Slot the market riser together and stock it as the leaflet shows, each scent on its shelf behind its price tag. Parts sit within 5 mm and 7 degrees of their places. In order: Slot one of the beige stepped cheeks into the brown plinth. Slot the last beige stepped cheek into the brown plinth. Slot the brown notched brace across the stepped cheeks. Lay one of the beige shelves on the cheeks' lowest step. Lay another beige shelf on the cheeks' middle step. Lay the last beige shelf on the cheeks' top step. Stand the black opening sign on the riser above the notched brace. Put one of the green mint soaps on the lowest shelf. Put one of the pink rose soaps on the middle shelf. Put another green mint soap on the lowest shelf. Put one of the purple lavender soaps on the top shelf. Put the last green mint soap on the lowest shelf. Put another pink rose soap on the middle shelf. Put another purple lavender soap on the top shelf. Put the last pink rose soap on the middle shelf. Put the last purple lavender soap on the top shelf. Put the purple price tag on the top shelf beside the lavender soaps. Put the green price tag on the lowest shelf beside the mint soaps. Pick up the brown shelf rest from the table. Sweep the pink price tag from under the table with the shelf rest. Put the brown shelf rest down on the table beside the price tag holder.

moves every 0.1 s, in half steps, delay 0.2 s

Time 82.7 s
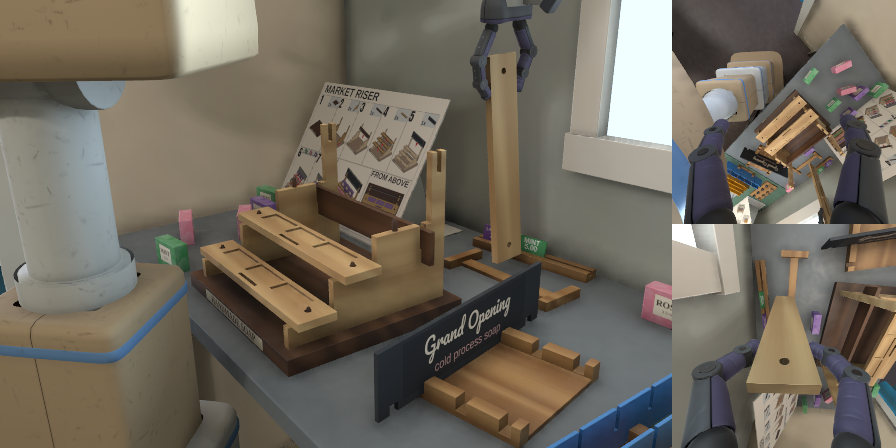C519 R558530496500600508417505444053t500466646i500535646e554446438 L415491482500600500520500598126t500575646i500426647e363416494

R478496521503502506500
R487496510503500503500
hold
hold
hold
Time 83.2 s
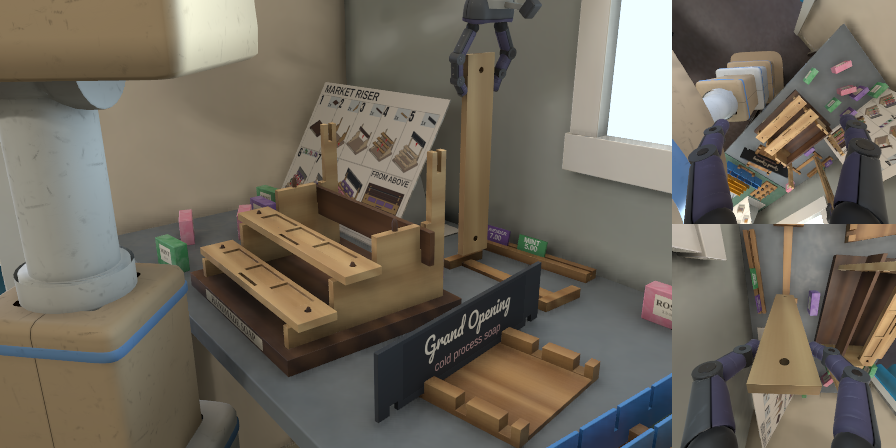C519 R552531504493599511416500445053t500466646i500535646e551447444 L415491482500600500520500598126t500575646i500426647e363416494

R491496505
R484494512499500499500
R480494519
R478496524499500499500
R478496524499500499500
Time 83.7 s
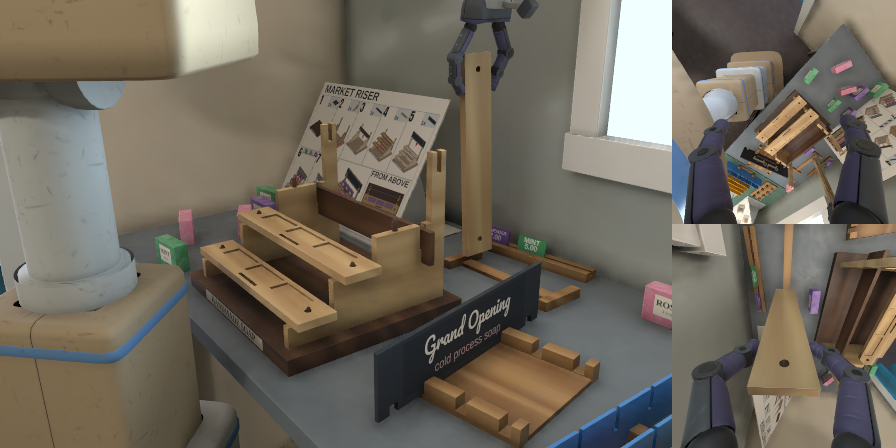C519 R551530505493599511416500445053t500466646i500535646e550447445 L415491482500600500520500598126t500575646i500426647e363416494

R478496521499500499500
R478496521499500499500
R478496524499500499500
R478494524499500499500
R480496522499500496500
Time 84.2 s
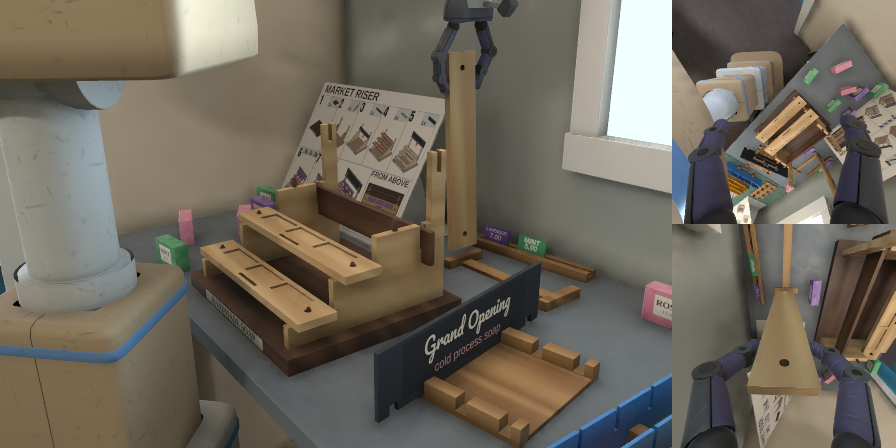C519 R546530512494599509416500445053t500466646i500535646e544447453 L415491482500600500520500598126t500575646i500426647e363416493

R481502518
R484508512
R490512504500500500500
R494514500
R496516498
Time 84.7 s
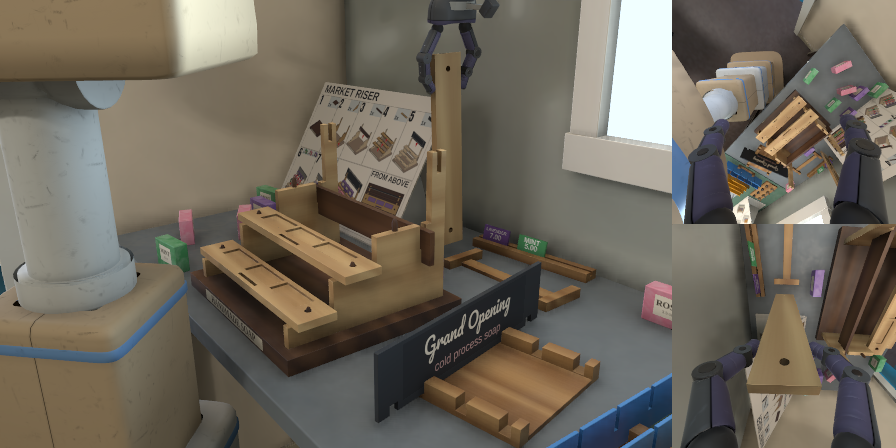C519 R542532519496600508416501445053t500466646i500535646e536448460 L415491482500600500520500598126t500575646i500426647e363416493

R497514497
R496510496
R496508496
hold
R497498494
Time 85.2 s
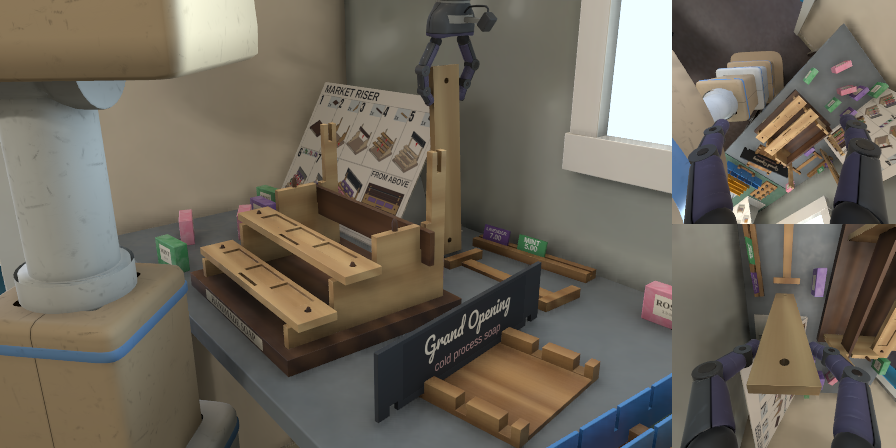C519 R541537519495600508416500445053t500466646i500535646e536451462 L415491482500600500520500598126t500575646i500426647e363416493

R502496487
R506496480
R510496473
R515498469
R518500464e520492478
